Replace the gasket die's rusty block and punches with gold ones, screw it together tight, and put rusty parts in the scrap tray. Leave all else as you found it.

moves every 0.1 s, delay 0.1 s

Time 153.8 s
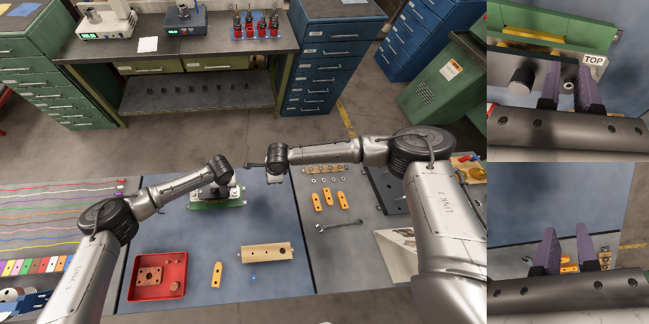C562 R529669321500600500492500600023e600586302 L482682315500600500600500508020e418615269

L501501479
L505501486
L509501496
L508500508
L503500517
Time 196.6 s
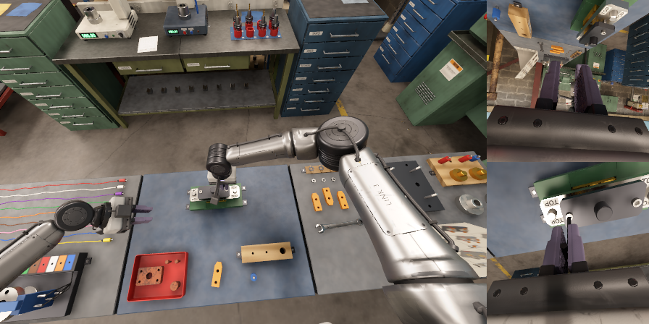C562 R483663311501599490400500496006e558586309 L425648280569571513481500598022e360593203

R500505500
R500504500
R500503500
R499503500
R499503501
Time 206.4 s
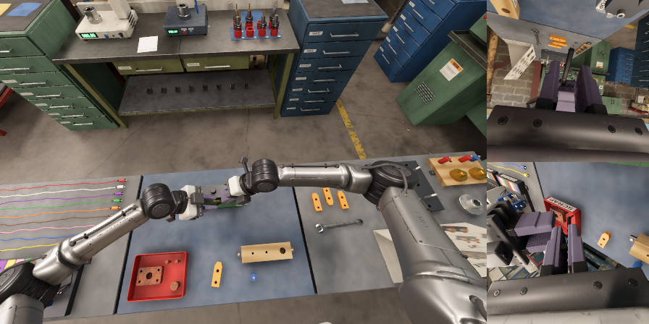C562 R484648295431571486570570514006e597611293 L476652290569571513481500598022e380617233

L509509501
L506505500
L502502500
hold
hold
L500500500500500500478
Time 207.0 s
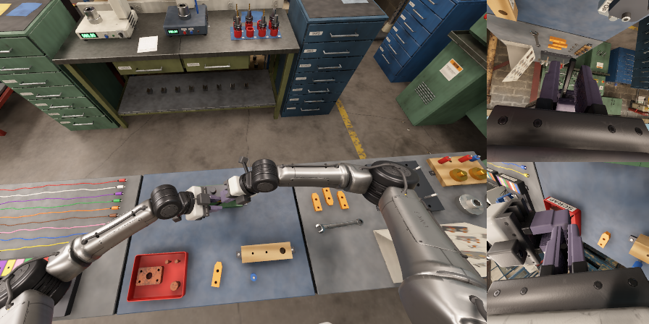C562 R484648295431571486570570514006e597611293 L479655291569571513481500598022e383620234

hold
hold
hold
hold
hold
hold
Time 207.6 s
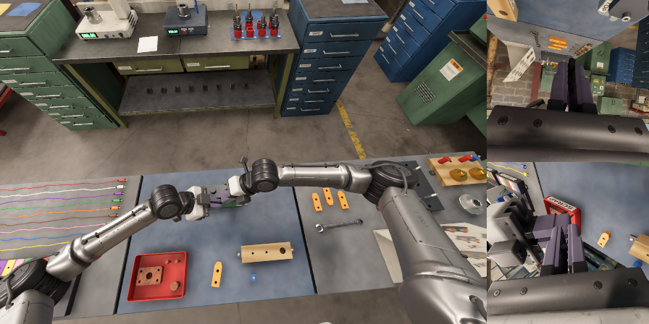C562 R484648295431571486570570514006e597610294 L479655291569571513481500598006e383620234

R500500500501501500500
hold
hold
R500500500500500500518
hold
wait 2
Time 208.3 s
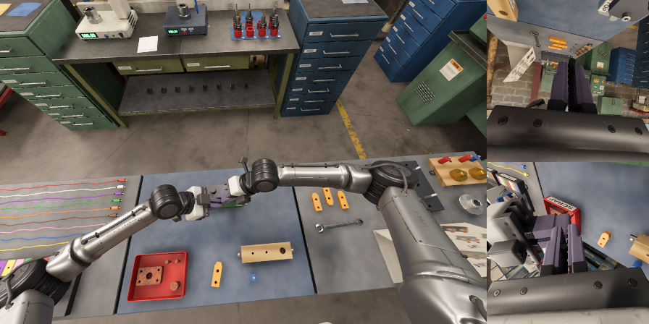C562 R484648295431571486570570514006e597610294 L479655291569571513481500598006e383620234

hold
hold
R501499501
R506494502
R512488503
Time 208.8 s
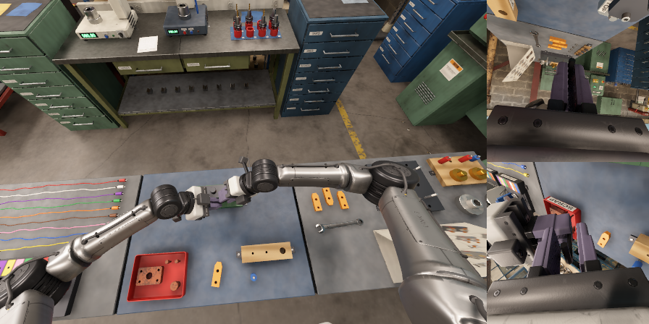C562 R484648295431571486570570514024e598610294 L479655291569571513481500598006e383620234

R518484504500500499500 L500500500
R523483505501500497500 L498500501501501501500
R532491509503500488500 L488503503505506504500
R541502513504500478500 L476506507510512509500
R547510516505500470500e506471509 L461509511515520515500
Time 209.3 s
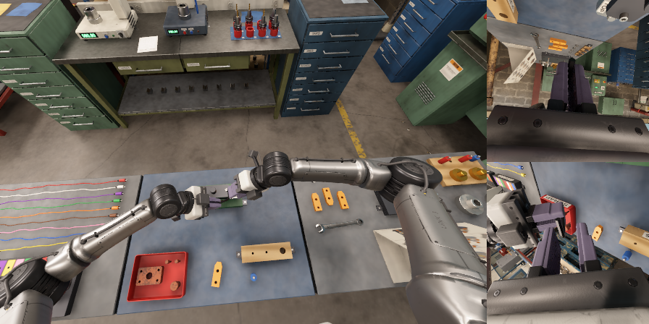C562 R495641297436576488575565515024e605603293 L477655291568572513484497599006e382619234

R550514518506500466500e501472511 L451510514519528519500
R548515518507500467500e497477510 L444512515519533521500
R543513516506500470500 L442513515518535521500
R534510512504500476500 L442512515516537521500
R523507508503500483500 L442512516514538521500
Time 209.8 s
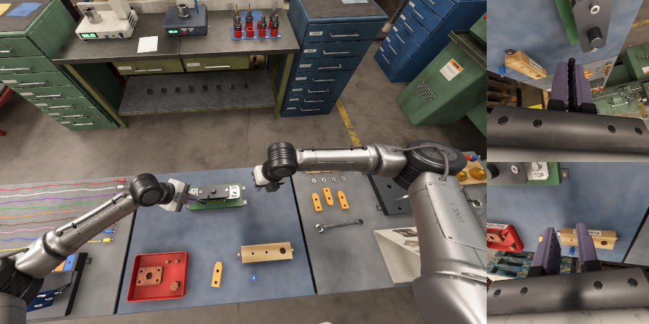C562 R519647306485599497597516519024e607591298 L453661298548587509538470588006e375608235

R512504504 L442512516511539520500
R504501501501500497500 L442513515509539519500e496483507
L443513515506540519500
L445515515504539518500
L452523513502535515500
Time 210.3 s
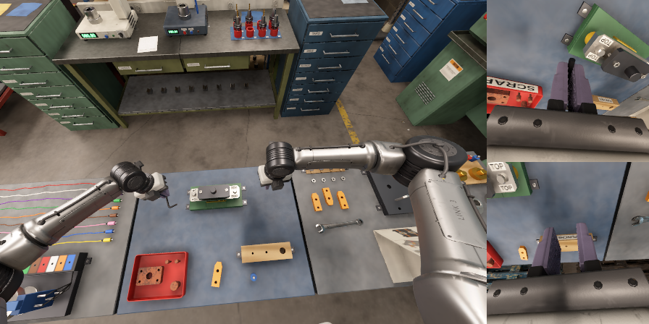C562 R525649308500600500598500519024e606590299 L422668306519598503592482535006e373599238

R500500500 L462533510501528512500
L476542506500519508500
L489546503500510504500
L497548501500504502500
L500545500
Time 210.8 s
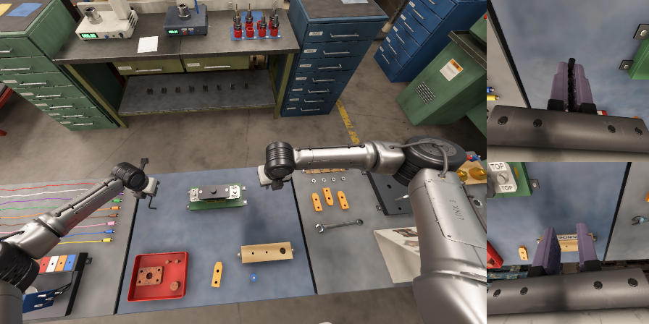C562 R525649308500600500598500519024e605590299 L405685311501600500600499492006e377604242

L501538500
L501529500
L501522500
L500517500
L500510500
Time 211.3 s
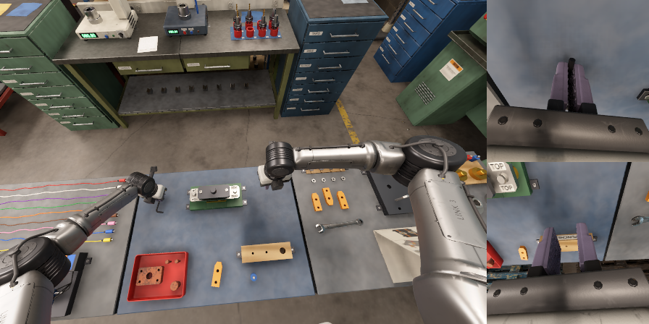C562 R525649308500600500598500519024e605590299 L404703311500600500600500491006e385613245

hold
hold
R500500500500500500540 L500500500500500500540
R500500500500500500540 L500500500500500500540
R500500500500500500540 L500500500500500500540
R500500500500500500540 L500500500500500500540
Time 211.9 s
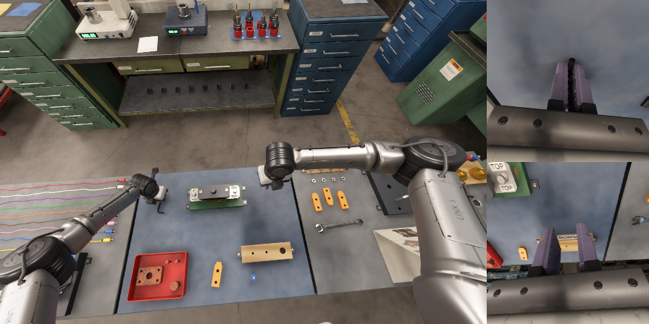C562 R525649308500600500598500519025e605590299 L404706311500600500600500491006e386615245

R500500500500500500540 L500500500500500500540
R500500500500500500540 L500500500500500500540
R500500500500500500540 L500500500500500500540
R500500500500500500533 L500500500500500500540
L500500500500500500540
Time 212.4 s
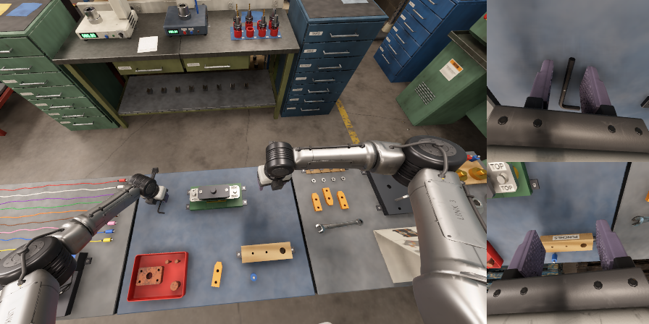C562 R525649308500600500598500519070e605590299 L404706311500600500600500491041e386615245

L500499500500500500540
L500499500500500500536
L500500500
hold
hold
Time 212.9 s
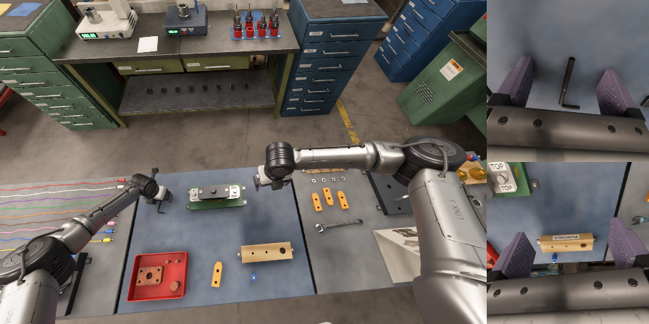C562 R525649308500600500598500519094e605590299 L405706311500600500600500491086e386614245

L500498500
L500490500
L500480500
L499472500e486483497
L500468499e485481496
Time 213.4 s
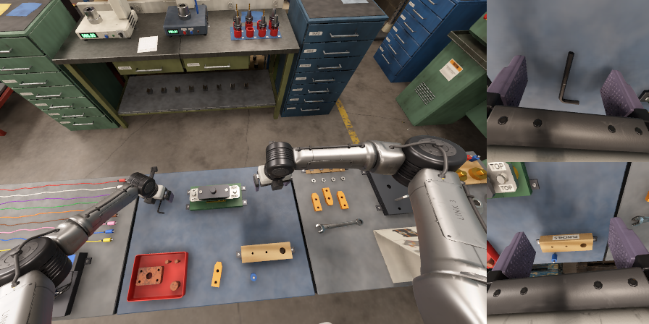C562 R525649308500600500598500519094e605590299 L405702311500600500600500491094e384612244

L501463497e483479494
L502458494
L501456492
L501456491
L502465491
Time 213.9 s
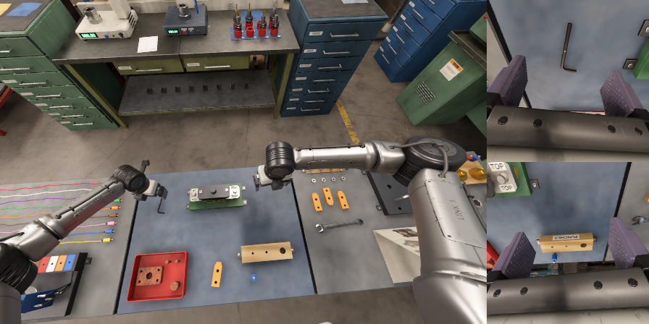C562 R525649308500600500598500519094e605590299 L405682308500600500600500491094e375601240

L502477493
L501489497
hold
hold
hold
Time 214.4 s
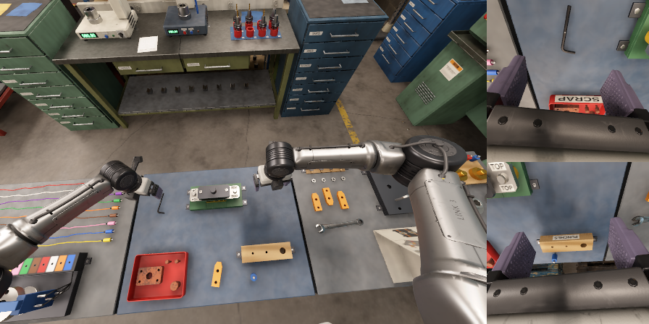C562 R525649308500600500598500519094e605590299 L405671306500600500600500491094e371596237

hold
L500500500
hold
hold
hold
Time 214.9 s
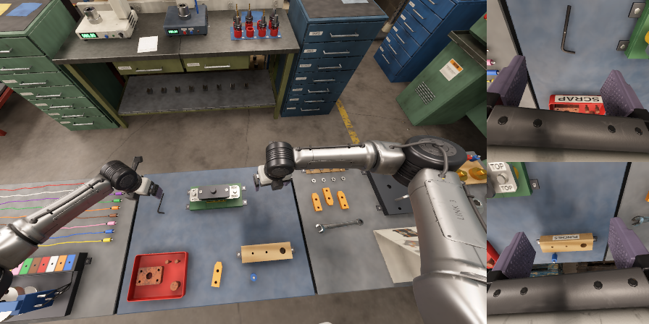C562 R525649308500600500598500519094e605590299 L405671306500600500600500491094e371596237

hold
hold
hold
hold
hold
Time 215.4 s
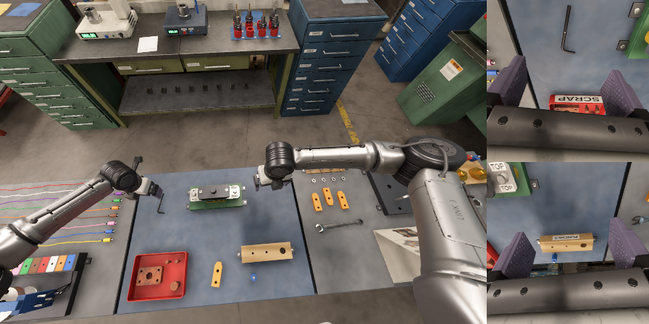C562 R525649308500600500598500519094e605590299 L405671306500600500600500491094e371596237

done
